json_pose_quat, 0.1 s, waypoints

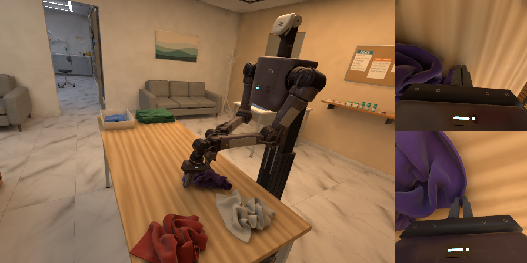R 411 2 816, 7 6 -100, -1 -100 -6, 7. L 567 140 827, 25 5 -97, 95 19 26, 3. Base. Camera 829 887 1423, -33 -87 -36, -94 31 11
{"right": {"position": [0.411, 0.002, 0.816], "rotation": [0.029, -0.999, 0.006, -0.036], "gripper": 0.007}, "left": {"position": [0.567, 0.140, 0.827], "rotation": [0.081, 0.627, 0.769, 0.101], "gripper": 0.003}, "base": [0.000, 0.000, 0.000]}

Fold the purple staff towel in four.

{"right": {"position": [0.409, 0.005, 0.814], "rotation": [0.026, -0.999, 0.004, -0.035]}, "left": {"position": [0.567, 0.141, 0.828], "rotation": [0.082, 0.629, 0.766, 0.099], "gripper": 0.000}}
